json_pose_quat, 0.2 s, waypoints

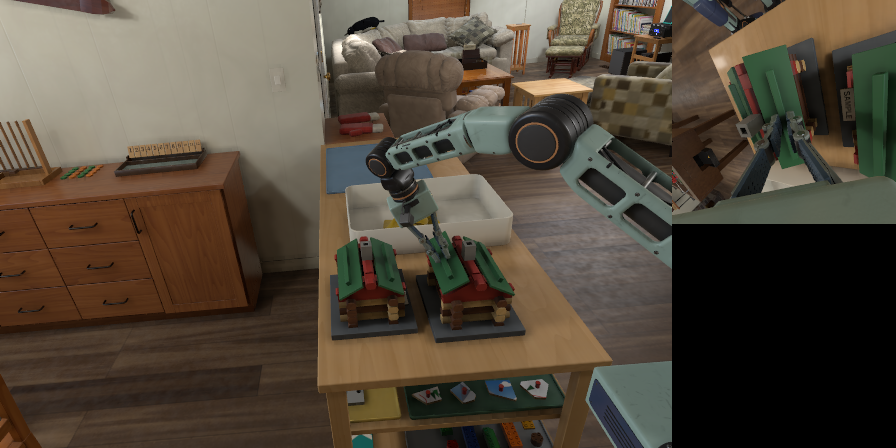R 495 316 173, 1 -43 -90, 0 90 -43, 11. Base. Camera -383 530 764, 87 3 -49, -2 -100 -9
{"arm": {"position": [0.495, 0.316, 0.173], "rotation": [0.002, -0.001, 0.976, -0.219], "gripper": 0.011}, "base": [0.000, 0.000, 0.000]}

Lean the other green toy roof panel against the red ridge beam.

{"arm": {"position": [0.494, 0.315, 0.167], "rotation": [0.004, -0.004, 0.976, -0.219], "gripper": 0.000}}
